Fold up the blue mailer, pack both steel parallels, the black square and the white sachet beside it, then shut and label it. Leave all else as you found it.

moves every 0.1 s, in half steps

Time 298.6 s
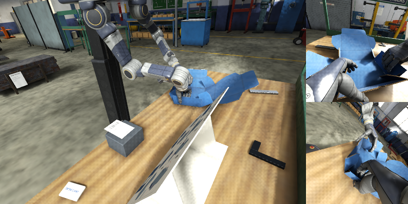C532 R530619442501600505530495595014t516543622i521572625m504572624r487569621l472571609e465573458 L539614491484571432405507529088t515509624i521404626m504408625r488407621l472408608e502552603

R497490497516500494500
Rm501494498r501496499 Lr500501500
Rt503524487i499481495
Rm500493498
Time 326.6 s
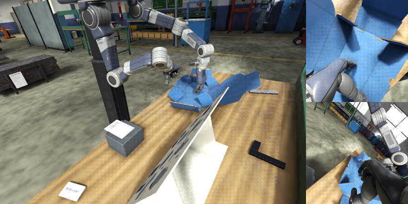C532 R516591453509598519542479588029t516516607i516578611m506544574r490540566l479539560e445578449 L552614484452567557457426552096t515512623i521394624m504394625r488394621l472395602e541534538

R504510526i501490494
R503508523t500504500i500495499
R503508523i501495500
R504510526
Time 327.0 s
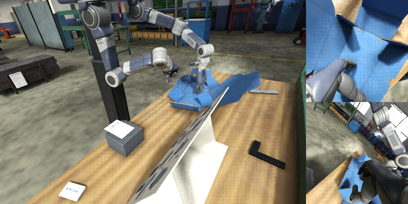C532 R517593459509598519542479588019t516523607i517570608m506544574r490540566l479539560e442579451 L552614484452567557458426552096t515512623i521394624m504394625r488394621l472395602e541534538

R504510526t500501500i500498500
R505508524t500500499
R503510523t500503498i500496498m500500499r500500498l500500499
R503514519t500501500i500501500m499500500r500500499l501500500
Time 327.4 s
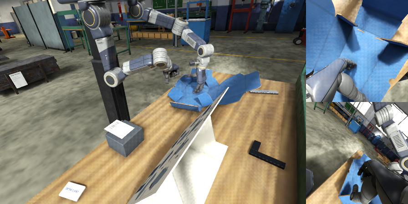C532 R517595464509598519542479588016t516525606i517567607m506544574r490540565l478539559e440579452 L552614484452567557458426552096t515512623i521394624m504394625r488394621l472395602e541534538

R502518514i500501500m500500501 Li499484491
R503522508m500500501r500500501l500500501
R503524503
R503526499
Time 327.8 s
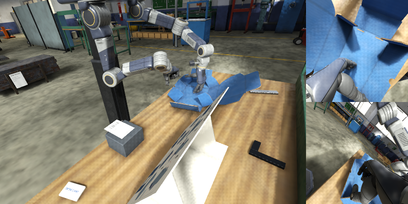C532 R517599466509598519542479588017t516524607i517569607m506544575r490540566l479539560e438579453 L552614484453567557458426552096t515512623i521394624m504394625r488394621l472395602e541534538

R503528499 Li499484492
R503528497
R503528499
R503528499
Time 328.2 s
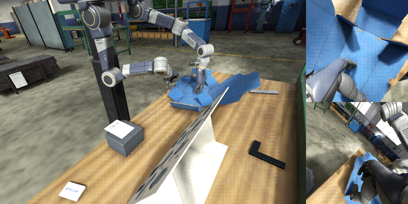C532 R517605466509598519542479588017t516524607i517569607m506544575r490540566l478539560e436579454 L552614484453567557457426552096t515512623i521394624m504394625r488394621l472395602e541534538

R503528499
R505526498
R511520494 Lm501475493
R516512494
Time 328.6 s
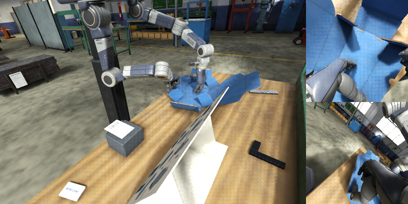C532 R518610465509598519542479588017t516524607i517569607m506544575r490540566l478539560e436579454 L552614484453567557457426552096t515512623i521394624m504394625r488394621l472395602e541534538

R514508493
R514504493
R519496491
R527492488
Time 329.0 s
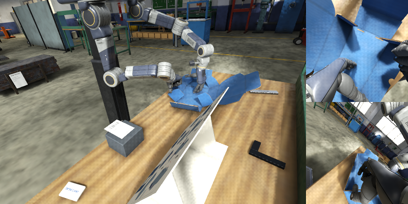C532 R522610463509598519542479588017t517524607i517569607m506544575r490540566l478539560e439579453 L552614484453567557457426552096t515512623i521394624m504394625r488394621l472395602e541534538

R536492483
R541494481
R545498479
R545504479
